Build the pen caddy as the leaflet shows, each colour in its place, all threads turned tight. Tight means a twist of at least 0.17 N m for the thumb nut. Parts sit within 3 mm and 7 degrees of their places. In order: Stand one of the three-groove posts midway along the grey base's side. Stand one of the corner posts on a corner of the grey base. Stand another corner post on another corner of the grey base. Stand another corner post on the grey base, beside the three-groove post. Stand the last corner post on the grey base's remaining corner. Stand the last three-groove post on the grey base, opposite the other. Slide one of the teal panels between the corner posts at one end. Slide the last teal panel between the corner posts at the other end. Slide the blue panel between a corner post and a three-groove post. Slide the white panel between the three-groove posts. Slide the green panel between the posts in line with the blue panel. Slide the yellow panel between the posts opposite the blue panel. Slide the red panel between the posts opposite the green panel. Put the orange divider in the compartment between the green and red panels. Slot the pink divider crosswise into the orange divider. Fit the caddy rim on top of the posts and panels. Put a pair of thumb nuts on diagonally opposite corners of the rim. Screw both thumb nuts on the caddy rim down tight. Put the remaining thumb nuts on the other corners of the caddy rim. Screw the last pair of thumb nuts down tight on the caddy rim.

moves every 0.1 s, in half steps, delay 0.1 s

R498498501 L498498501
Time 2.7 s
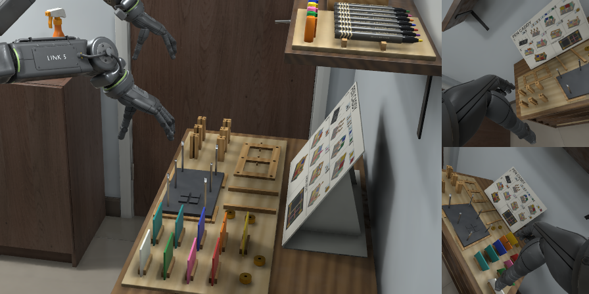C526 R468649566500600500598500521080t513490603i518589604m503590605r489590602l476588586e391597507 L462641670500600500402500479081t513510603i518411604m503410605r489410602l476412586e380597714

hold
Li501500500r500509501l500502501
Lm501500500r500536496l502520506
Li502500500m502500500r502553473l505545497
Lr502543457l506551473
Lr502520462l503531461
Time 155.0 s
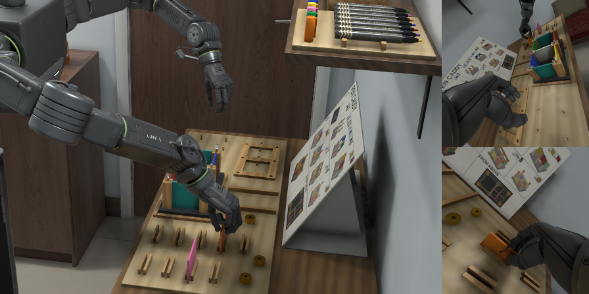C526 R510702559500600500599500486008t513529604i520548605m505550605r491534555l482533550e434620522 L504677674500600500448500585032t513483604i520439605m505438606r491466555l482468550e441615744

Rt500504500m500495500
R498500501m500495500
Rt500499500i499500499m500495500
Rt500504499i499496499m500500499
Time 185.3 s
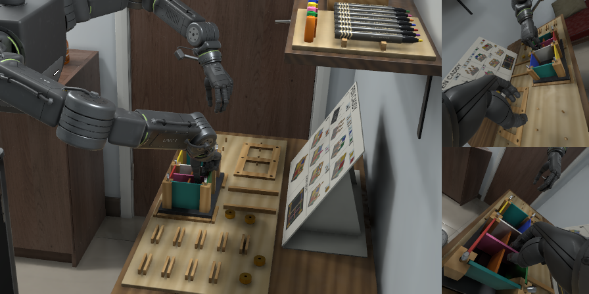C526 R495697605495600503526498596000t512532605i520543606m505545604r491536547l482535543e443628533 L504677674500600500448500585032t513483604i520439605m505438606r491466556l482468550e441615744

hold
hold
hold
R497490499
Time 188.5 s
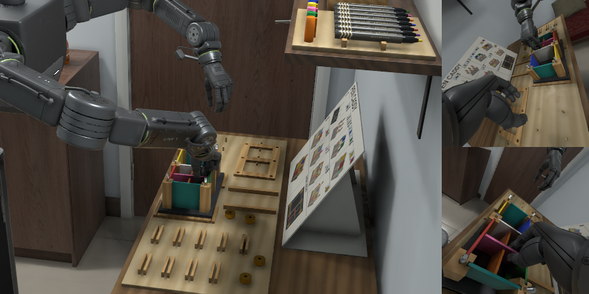C526 R495696605494600502528499596000t512532605i520543606m505545604r491536547l482535543e443627533 L504677674500600500448500585032t513483604i520439605m505438606r491466556l482468550e441615744

R497474499
R497480499
hold
hold
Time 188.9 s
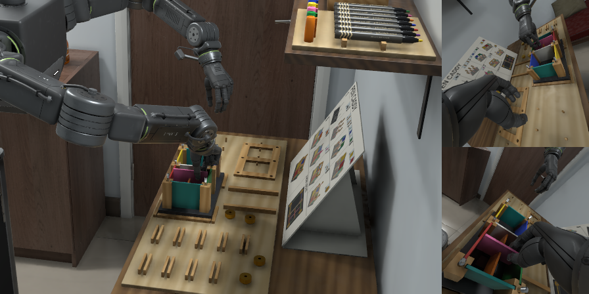C526 R495693605494600502528499596000t512532605i520543606m505545604r491536547l482535543e443626532 L504677674500600500448500585032t513483604i520439605m505438606r491466555l482468550e441615744

hold
hold
R497502499
R497506499t503510497m500497499
R497510499501500502500
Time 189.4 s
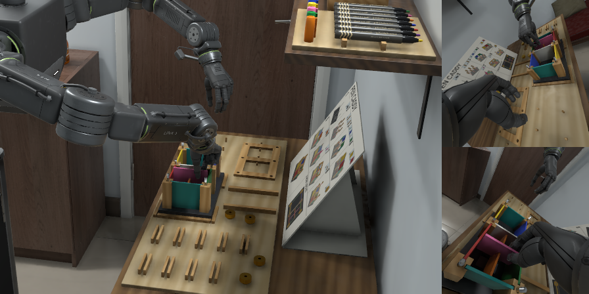C526 R495693605494600502528499596000t512532605i520543606m505545605r491536547l482535543e443625532 L504677674500600500448500585032t513483604i520439605m505438606r491466556l482468550e441615744

R497512499
R497514497
R497514497
R497514499
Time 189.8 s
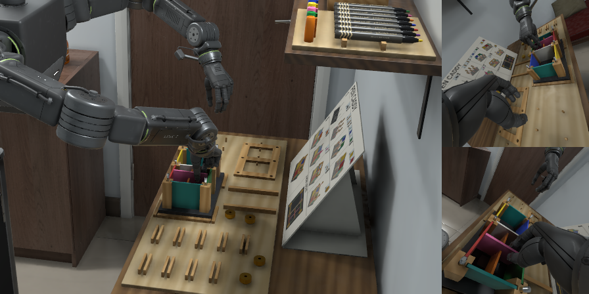C526 R495695605493600503528499596000t512532605i520544606m505546605r491536547l482535543e443627532 L504677674500600500448500585032t513483604i520439605m505438606r491466556l482468550e441615744

R497510499
R497510499
R497508499
R497508499
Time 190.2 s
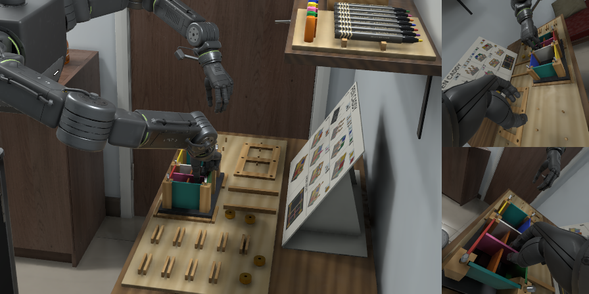C526 R495697605493600503528499596000t512532605i520544606m505546605r491536547l482535543e443628533 L504677674500600500448500585032t513483604i520439605m505438606r491466556l482468550e441615744

hold
hold
hold
R497490499
R497480499
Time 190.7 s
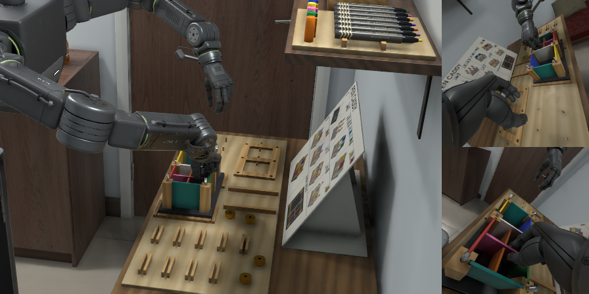C526 R495698605493600503528499596000t512532605i520544606m505546605r491536547l482535543e443629533 L504677674500600500448500585032t513483604i520439605m505438606r491466556l482468550e441615744

R497472499
R497470499
hold
hold
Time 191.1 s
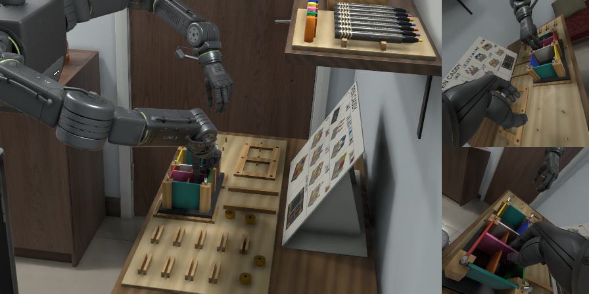C526 R495694605493600503528499596000t512532604i521544606m505546605r491536547l482535543e443627532 L504677674500600500448500585032t513483604i520439605m505438606r491466556l482468550e441615744

hold
hold
R497498499502500499500t501509497i499497499m499495498
R498502501504498498500
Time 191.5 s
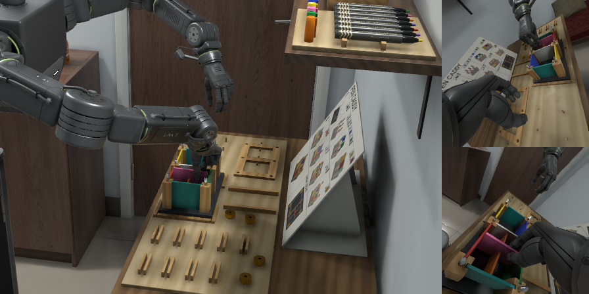C526 R495693605493600503528499596000t512532604i521544606m505546605r491536547l482535543e443626532 L504677674500600500448500585032t513483604i520439605m505438606r491466556l482468550e441615744

R498508501
R500512500505496498500e502508504
R499512498e502510504
R499512498504496498500
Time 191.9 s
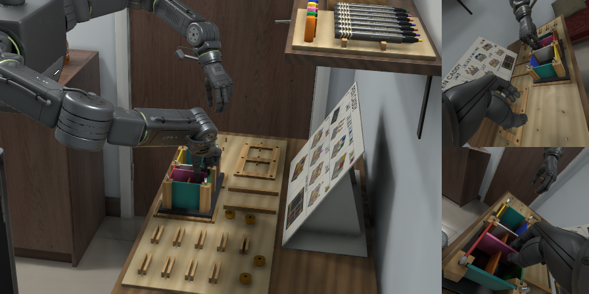C526 R495694605494600504527497596000t512532605i520544606m504545605r491536547l482535543e442628532 L504677674500600500448500585032t513483604i520439605m505438606r491466556l482468550e441615744

R497512499
R497512499
R497510499
R497508499
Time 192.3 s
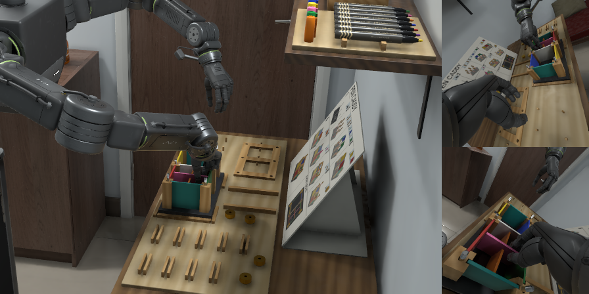C526 R495696605494600506525496597000t512532605i520544606m504545605r491536547l482535543e442629532 L504677674500600500448500585032t513483604i520439605m505438606r491466556l482468550e441615744

R497506499
R497498499
hold
hold
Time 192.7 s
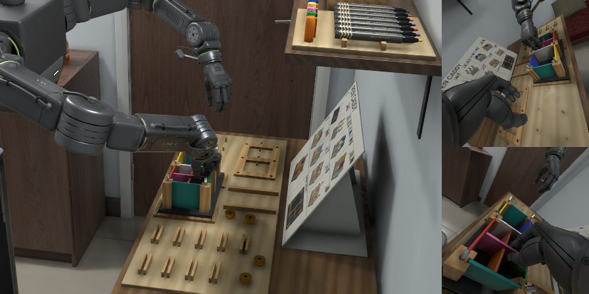C526 R495697605494600506525496597000t512532604i520544606m504545605r491536547l482535543e442630532 L504677674500600500448500585032t513483604i520439605m505438606r491466556l482468550e441615744

hold
hold
hold
R497490499
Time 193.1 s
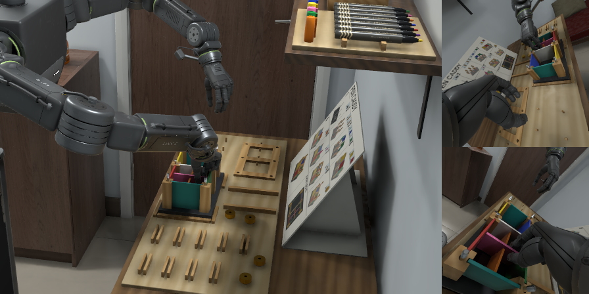C526 R495697605494600506525496597000t512532605i520544606m504545605r491536547l482535543e442630532 L504677674500600500448500585032t513483604i520439605m505438606r491466556l482468550e441616744

R497482499
R498474501
R498474501
R497480499
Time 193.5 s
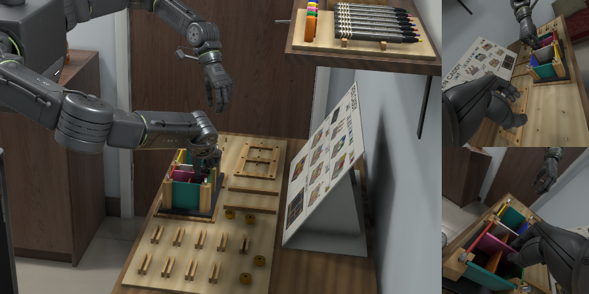C526 R495695605494600506525496597000t512532605i520544606m504545605r491536547l482535543e442629532 L504677674500600500448500585032t513483604i520439605m505438606r491466556l482468550e441616744

hold
R497494499
hold
hold
R497500499
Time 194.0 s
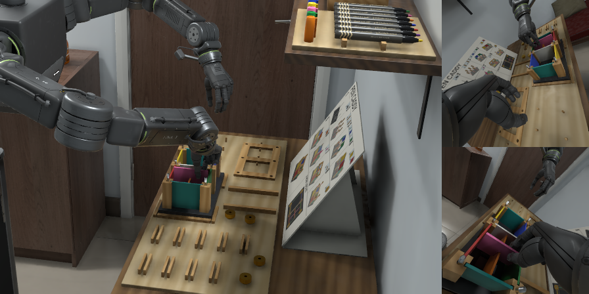C526 R495692605494600506525496597000t512532605i520544606m504545605r491536547l482535543e442628531 L504677674500600500448500585032t513483604i520439605m505438606r491466555l482468550e441615744

R497504499
R497508499499500498500
R496512500
R495514498
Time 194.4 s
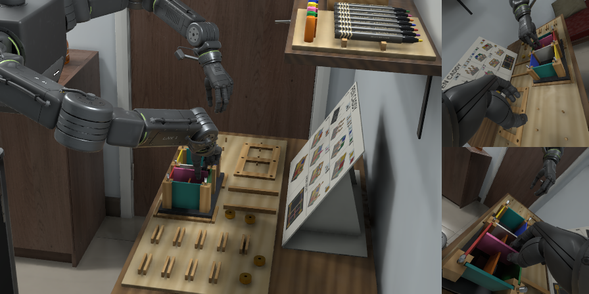C526 R495693605495600506525496597000t512532605i520544606m504545605r491536547l482535543e442628532 L504677674500600500448500585032t513483604i520439605m505438606r491466556l482468550e441615744

R495514498500498500500
R497514497
R497512499
R498510501
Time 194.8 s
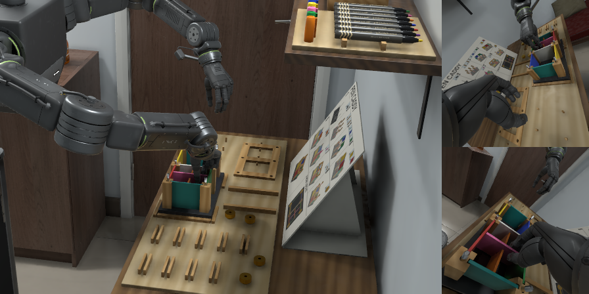C526 R495696605495600506524496597000t512532605i520544606m504545605r491536547l482535543e442629532 L504677674500600500448500585032t513483604i520439605m505438606r491466556l482468550e441615744

R498508501
R497508499
R497508499
R497498499
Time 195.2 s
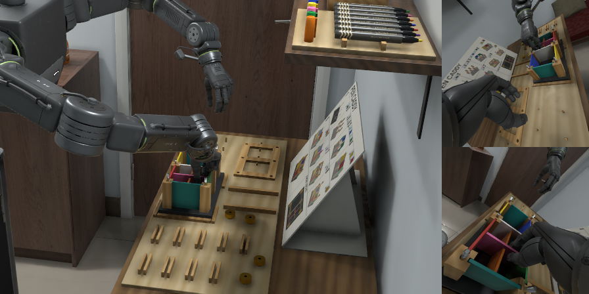C526 R495697605495600506524496597000t512532604i520544606m504545605r491536547l482535543e442630532 L504677674500600500448500585032t513483604i520439605m505438606r491466556l482468550e441615744

hold
hold
hold
hold
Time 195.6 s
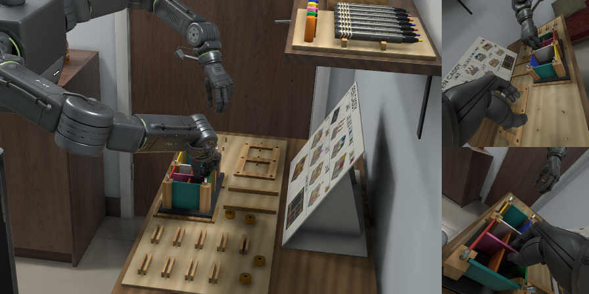C526 R495697605495600505524496597000t512532605i520544606m504545605r491536547l482535543e442630532 L504677674500600500448500585032t513483604i520439605m505438606r491466556l482468550e441616744

hold
R497490499
R497482499
R499474498
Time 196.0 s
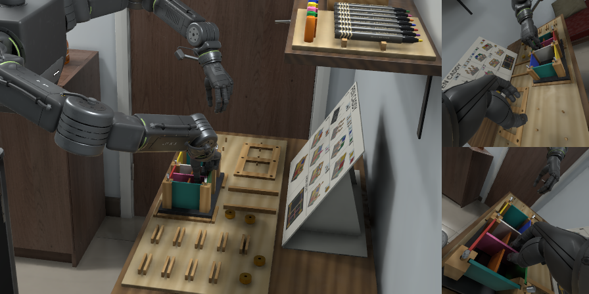C526 R495696605495600505524496597000t512532605i520544606m504545605r491536547l482535543e442630532 L504677674500600500448500585032t513483604i520439605m505438606r491466556l482468550e441616744

R497474499
R497480499
hold
hold
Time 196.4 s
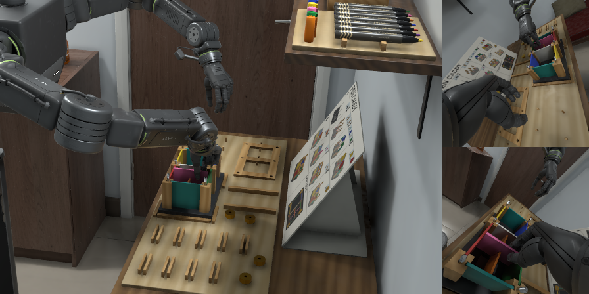C526 R495693605495600505524496597000t512532605i520544606m504545605r491536547l482535543e442628531 L504677674500600500448500585032t513483604i520439605m505438606r491466556l482468550e441615744

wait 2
R497500499
R497506499
R498510496t501508497i499497498
R498512496498498501500
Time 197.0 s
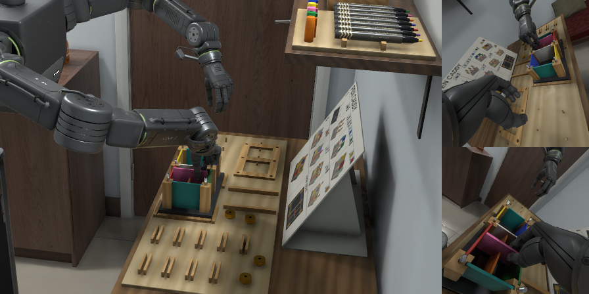C526 R495693605495600505524496597000t512532605i520544606m504545605r491536547l482535543e442628531 L504677674500600500448500585032t513483604i520439605m505438606r491466556l482468550e441615744

R498514496
R497514499
R497512499
R497510499
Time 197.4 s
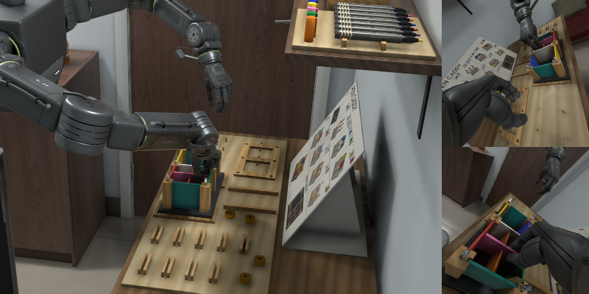C526 R495695605494600505523497597000t511531604i520542606m504545605r491536547l482535543e442630532 L504677674500600500448500585032t513483604i520439605m505438606r491466556l482468550e441615744

R497510499
R497510499
R497508499
R497498499
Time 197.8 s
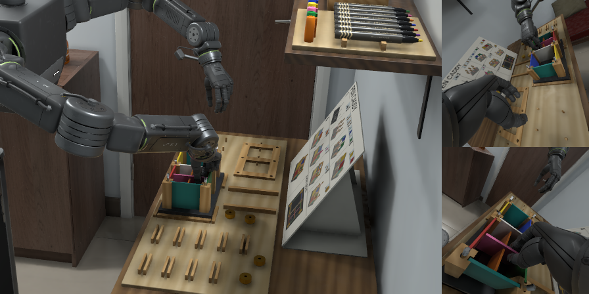C526 R495697605494600505523497597000t511531604i520542606m504545605r491536547l482535543e442631532 L504677674500600500448500585032t513483604i520439605m505438606r491466556l482468550e441615744

hold
hold
hold
hold
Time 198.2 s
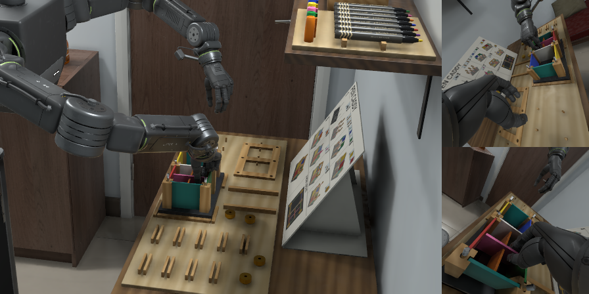C526 R495697605494600505523497597000t511531604i520542606m504545605r491536547l482535543e442631532 L504677674500600500448500585032t513483604i520439605m505438606r491466556l482468550e441616744

hold
R497490499
R497482499
R497474499
R497474499
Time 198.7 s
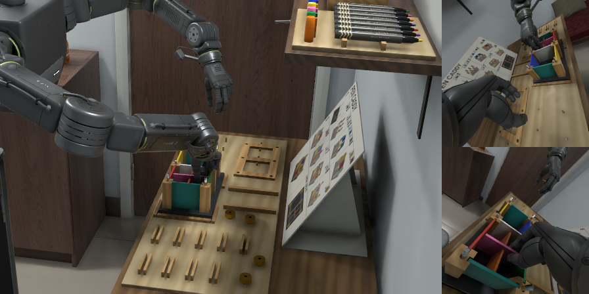C526 R495696604494600505523497597000t511531604i520542606m504545605r491536547l482535543e442630532 L504677674500600500448500585032t513483604i520439605m505438606r491466556l482468550e441616744

R497480499
hold
hold
hold
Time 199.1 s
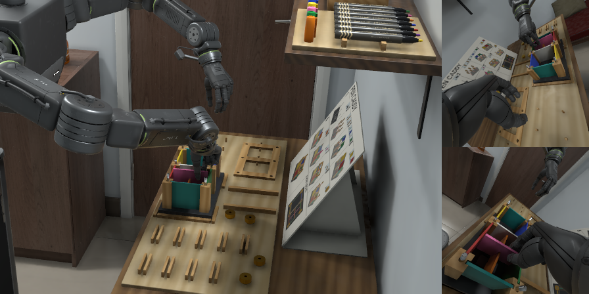C526 R495692605494600505523497597000t511531604i520542606m504545605r491536547l482535543e442629531 L504677674500600500448500585032t513483604i520439605m505438606r491466556l482468550e441615744

hold
R497502499
R498506501498502501500
R498510501499504503500
R498512501499504503500
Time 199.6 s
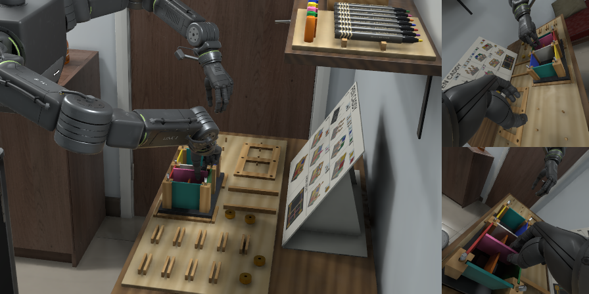C526 R495693605494600504524497597000t511531604i520542606m504545605r491536547l482535543e442629532 L504677674500600500448500585032t513483604i520439605m505438606r491466556l482468550e441615744

R498514501499504503500
R498514501
R498512501
R498510501
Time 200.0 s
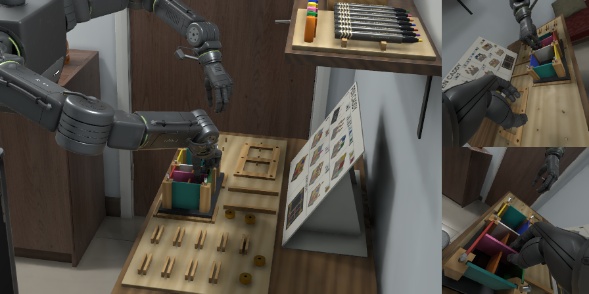C526 R495695605493600504526498597000t511531604i520542606m504545605r491536547l482535543e442630532 L504677674500600500448500585032t513483604i520439605m505438606r491466556l482468550e441615744

R497510499
R497508499
R497508499
hold
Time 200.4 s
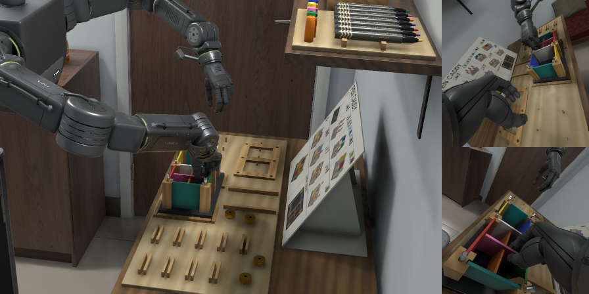C526 R495697605492600504526498597000t511531604i520542606m504545605r491536547l482535543e442631533 L504677674500600500448500585032t513483604i520439605m505438606r491466556l482468550e441615744

hold
hold
R497500499
hold
R496502500497500499500
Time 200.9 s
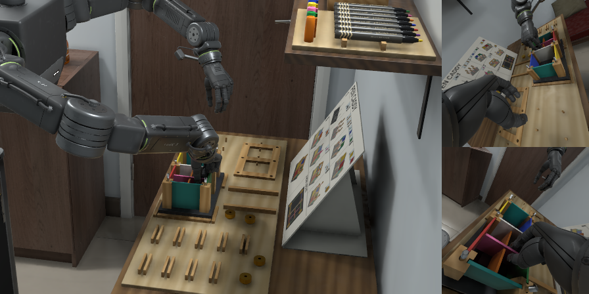C526 R495698605493600504526498597000t511531604i520543606m504545605r491536547l482535543e442631533 L504677674500600500448500585032t513483604i520439605m505438606r491466556l482468550e441615744

R496504502497500497500t501507498i500500499m500497498
Rt500503499m500499499
Rt500499500m500501500
Rt500499500i500502501
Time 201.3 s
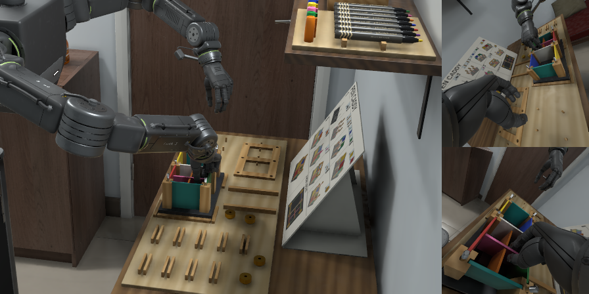C526 R495698605494600503526499597001t511530605i520542605m504544604r491536547l482535543e442631533 L504677673500600500448500585032t513483604i520439605m505438606r491466556l482468550e441615744

Rt500499500i500503501m500503500
Rt500499499i501505501m500504500
Rt501496499i500507500m500508500r500500501l500500501
Rt501494500i500512500m500511501l500498502
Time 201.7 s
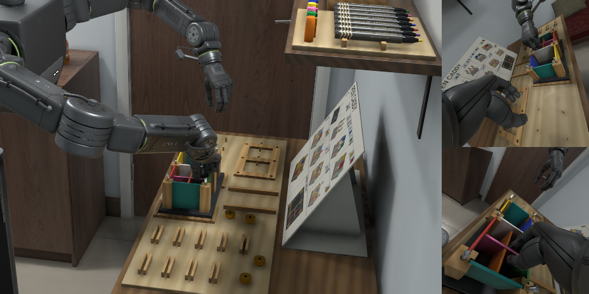C526 R495698605494600503526499597004t511528605i520544606m504545604r491536547l482535543e442631533 L504677673500600500448500585032t513483604i520439605m505438606r491466556l482468550e441616744

Rt501496500m501512502r500498505l501498503
Rt501500500i500505499m501512502r500499503l501498503
Rm501511502l500499504
Rm501511502r500499503l500500503
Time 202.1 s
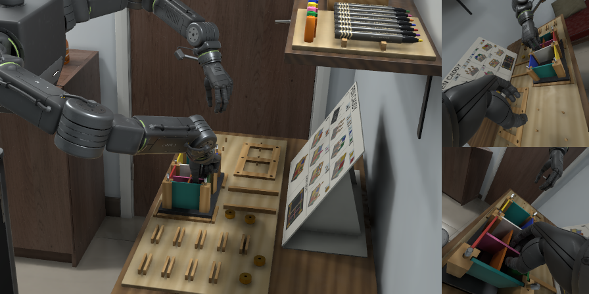C526 R495698604494600503526499597016t512524604i520554606m505551604r492535551l482533546e442631533 L504677673500600500448500585032t513483604i520439605m505438606r491466556l482468550e441616744

Rm500511502
Rr500499503l501500501
Rm500511502l500500501
Rl500500501
Rm500511502r500500501
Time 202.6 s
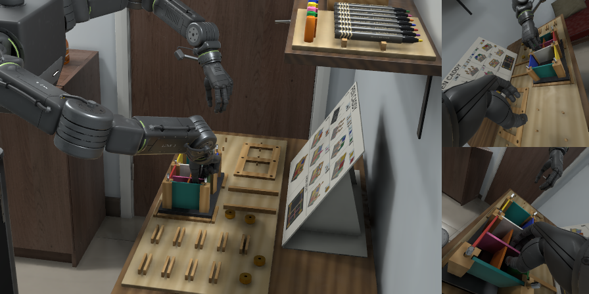C526 R495698604494600503526498597016t513525604i520554605m505553605r492533555l482533550e442631532 L504677673500600500448500585032t513483604i520439605m505438606r491466556l482468550e441616744

R498498505m500511502 L501500493501494502500t500504500i500495500m500496499
R496492502 L502502471503478507500
R495480498m500510502 L504504446508462512500m500496500
R495462498e499476494 L505504423512448517500i500499500
R495436494500502500500m500505501e496458486 L507504409513440518500
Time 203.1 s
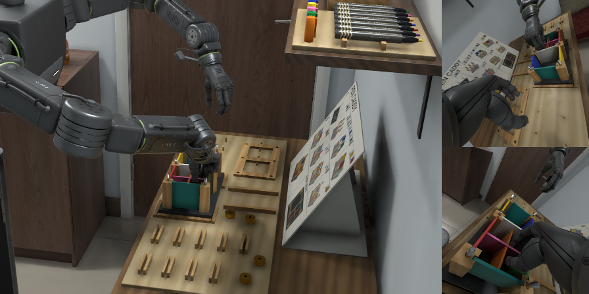C526 R495697604494600503526499597018t513525604i520554605m505558606r492533555l482533550e442631532 L504677669496600502440496580040t512487604i520434605m505435605r491466556l482468550e444614742

R494406483499504498500m500501500 L507502400513434518500
R488400455499514498500m500493499 L508504396513432518500
R483422413497530497500m500491498 L508504396513430518500
R475454377497544497500 L506510403513434518500e567486377
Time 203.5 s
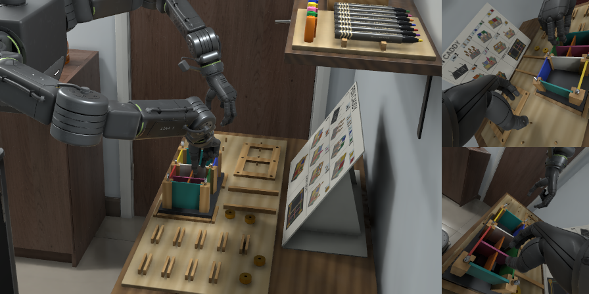C526 R494687603495600503527499596020t513525604i520554605m505563607r492533555l482533550e440623528 L505678657485599506420485558041t513487604i520434605m505434605r491466556l482468550e457610728

R472476357497552497500m500496499e400470416 L504518412512440517500e556496382
R472484350497554497500e396478424 L503530428510452513500
R472488350496554495500e393484434 L499544450506468508500
R474490365496550495500e398494445 L498552472503482503500
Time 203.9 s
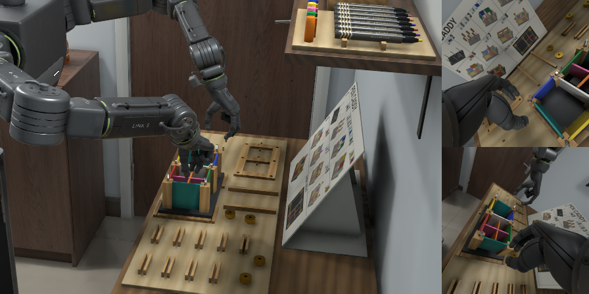C526 R491679580498600502553500585016t513525604i520554605m505554605r492533555l482533550e424617514 L506681639471596505407471521041t513487604i520434605m505434605r491466556l482468550e467609709

R478490389497540497500e419496462 L497556488
R484492422497528499500 L497548497
R489496457497516499500
hold
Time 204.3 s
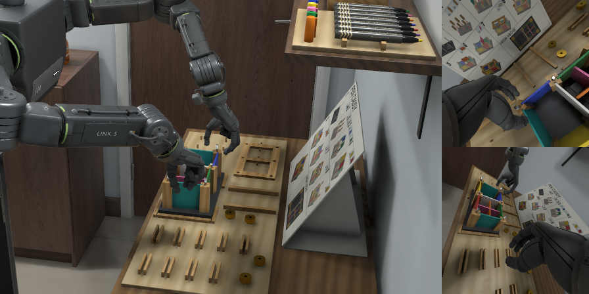C526 R487677560500600501572500569016t513525604i520554605m505553605r492533555l482533550e409616506 L506690635469595505406469513041t513487604i520434605m505434605r491466556l482468550e469614703

L499504503
R498498501
hold
hold
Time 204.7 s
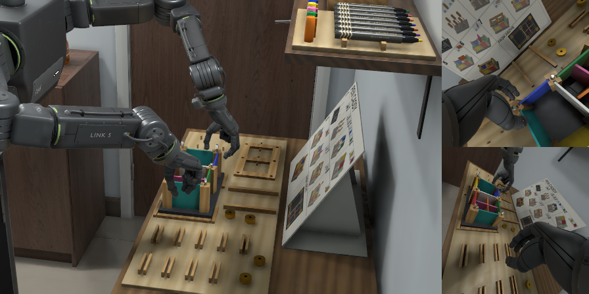C526 R487677557500600500574500567016t513525604i520554605m505553605r492533555l482533550e407616505 L506692635470595504406469514041t513487604i520434605m505434605r491466556l482468550e470615703

hold
R499498503 L497498503
R500498504 L498500505
hold
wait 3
